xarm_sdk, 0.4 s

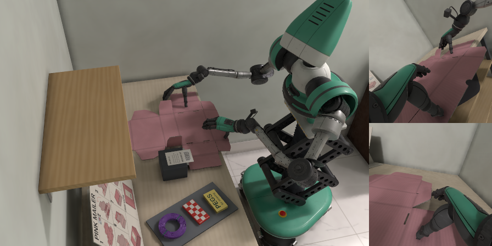R 605 -309 31, 34 45 -82, 94 -22 27, 96, tips 18 -13 123, 21 106 124, 4 106 125, -13 107 122, -28 104 102. L 454 -54 34, 32 -35 -88, -74 49 -46, 96, tips 15 12 122, 22 -106 124, 4 -106 125, -13 -107 122, -28 -104 102. Base. Camera 884 1207 1285, -16 -72 -67, -98 21 0
right.set_servo_cartesian([605.4, -308.6, 30.6, 161.9, -30.0, 85.9])
right.set_gripper_position(850)
right.move_thumb(17.8, -12.6, 123.0)
right.move_index(20.7, 106.0, 124.1)
right.move_middle(3.9, 106.3, 125.2)
right.move_ring(-12.5, 106.7, 121.6)
right.move_little(-28.1, 104.4, 102.2)
left.set_servo_cartesian([453.8, -53.5, 34.3, -152.4, -5.8, -126.6])
left.set_gripper_position(850)
left.move_thumb(15.1, 11.7, 122.5)
left.move_index(21.5, -105.7, 124.2)
left.move_middle(3.7, -106.2, 124.9)
left.move_ring(-12.5, -106.9, 121.6)
left.move_little(-28.1, -104.4, 102.2)
base.move(0.0, 0.0, 0.0)

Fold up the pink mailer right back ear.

right.set_servo_cartesian([606.2, -306.4, 22.0, 161.0, -29.6, 86.7])
right.move_thumb(13.2, -11.7, 123.0)
right.move_index(21.4, 105.2, 124.4)
right.move_middle(3.6, 106.9, 125.2)
right.move_ring(-12.6, 106.7, 121.6)
right.move_little(-28.2, 104.3, 102.2)
left.set_servo_cartesian([466.1, -4.4, 48.7, -156.4, -9.6, -130.0])
left.move_thumb(14.9, 11.0, 123.2)
left.move_middle(3.8, -105.7, 124.9)
base.move(0.2, -0.1, 0.0)
